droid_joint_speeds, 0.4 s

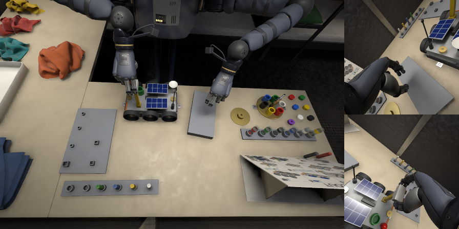R joints 127 41 -116 125 74 -67 88, 487 -121 224, 0 3 -100, 100 0 0, 48, tips 15 15 124, 24 78 125, 6 78 125, -10 43 56, -22 42 51. L joints 117 64 -123 127 67 -47 47, 479 210 134, 0 -1 -100, -91 42 0, 32, tips 15 -23 124, 24 -70 125, 6 -70 125, -10 -40 66, -21 -39 60. Torso joints 701. Base. Camera 883 -7 744, -46 6 -89, 1 100 6

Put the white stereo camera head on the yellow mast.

[-0.06, -0.01, -0.03, 0.01, -0.07, 0.01, 0.03, 0.66, 0.000, 0.000, 0.000, 0.000, 0.000, 0.000, 0.000, 0.000, 0.000, 0.000, 0.000, 0.000, 0.000, 0.000, 0.000, 0.00, 0.00, 0.00, 0.00, 0.00, 0.00, 0.00, 0.67, 0.000, 0.000, 0.000, 0.000, 0.000, 0.000, 0.000, 0.000, 0.000, 0.000, 0.000, 0.000, 0.000, 0.000, 0.000, 0.000, 0.000, 0.000, 0.000]
